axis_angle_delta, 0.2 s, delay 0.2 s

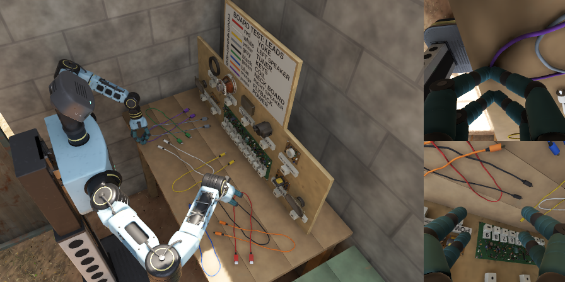R 473 -272 197, 40 24 -88, -50 86 0, 66, tips 18 -41 131, 19 41 131, -19 41 131, -19 -41 131. L 314 304 19, -3 -32 -95, 99 -10 0, 0, tips 19 0 128, 19 -10 128, -19 -5 130, -19 5 130. Base. Camera 85 -881 1318, 31 59 -75, 88 -47 0

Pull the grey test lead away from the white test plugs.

right position: 0.0 0.0 0.0; rotation: -0.76 0.65 0.03 0.1; gripper: 6.6; thumb: 0.0 0.1 0.0; index: 0.0 0.0 0.0; middle: 0.0 0.0 0.0; ring: 0.0 0.0 0.0
left position: 0.2 0.0 -0.1; rotation: -0.76 -0.60 -0.24 0.4; gripper: 0.0; thumb: 0.0 -2.0 -1.5; index: 0.0 3.5 -2.5; middle: 0.0 3.7 -3.1; ring: 0.0 -3.7 -3.1
base: 0.0 0.0 0.0
